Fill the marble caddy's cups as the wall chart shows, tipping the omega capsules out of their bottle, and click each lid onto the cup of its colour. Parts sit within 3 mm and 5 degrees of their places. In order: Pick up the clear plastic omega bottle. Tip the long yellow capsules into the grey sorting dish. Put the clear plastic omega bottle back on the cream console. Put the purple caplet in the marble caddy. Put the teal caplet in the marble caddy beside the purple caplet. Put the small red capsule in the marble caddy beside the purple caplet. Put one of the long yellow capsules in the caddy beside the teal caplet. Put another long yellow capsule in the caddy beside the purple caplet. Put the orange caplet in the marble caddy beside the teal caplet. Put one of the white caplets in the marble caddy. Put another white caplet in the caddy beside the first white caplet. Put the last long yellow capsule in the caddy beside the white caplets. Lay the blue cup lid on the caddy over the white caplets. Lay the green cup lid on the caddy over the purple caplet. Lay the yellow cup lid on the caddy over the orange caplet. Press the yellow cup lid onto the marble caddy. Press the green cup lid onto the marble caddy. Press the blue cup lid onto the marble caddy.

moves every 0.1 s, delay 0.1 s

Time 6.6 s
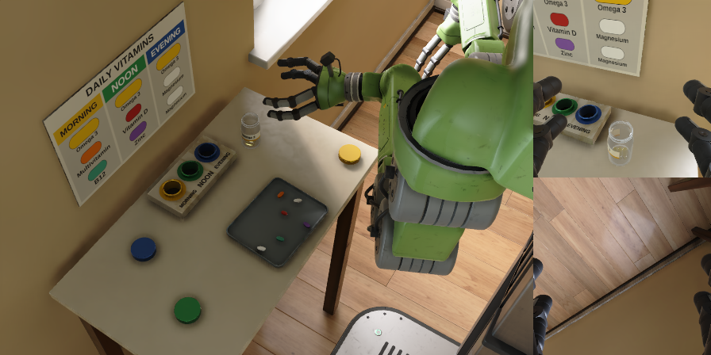C553 R613767545500600500407500462126t518426647i518574647m482574647r482426647e607705468 L507735492406525524525500597100t518558646i518442647m482442647r482558647e557712401

R500515498e500517500 L500515499e500518500
R500522498e500529500 L500521499e500522501
R500527498e500531500 L500527498e500526500
R500528499e500526500 L500528499e500526501
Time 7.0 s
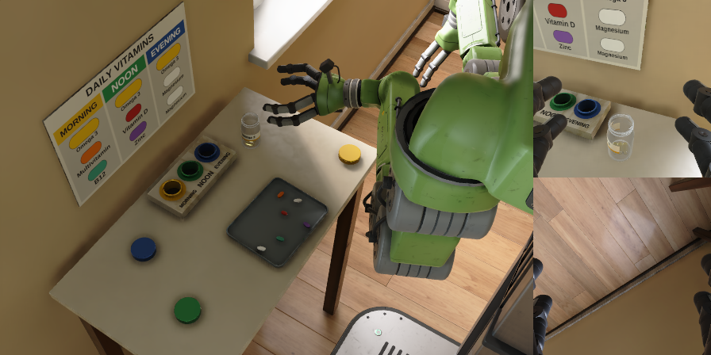C553 R613774545500600500407500462126t518426647i518574647m482574647r482426647e607714468 L507742492406526524525500597100t518558646i518442647m482442647r482558647e557721401

R500527499e500525500 L500528499e500524501
R501523499e500524501 L501523499e500523501
R501516499e500522501 L501517498e500522500
R500509498 L500508498e500515500
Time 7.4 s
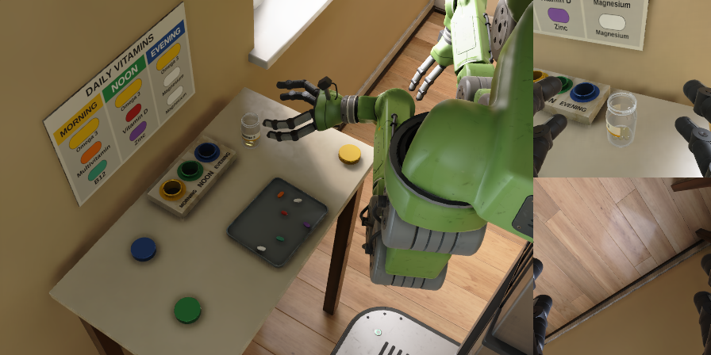C553 R613785545500600500407500462126t518426647i518574647m482574647r482426647e607724468 L507754492406525524525500597100t518558646i518442647m482442647r482558647e557731401

hold
L500499499
R501499499
hold
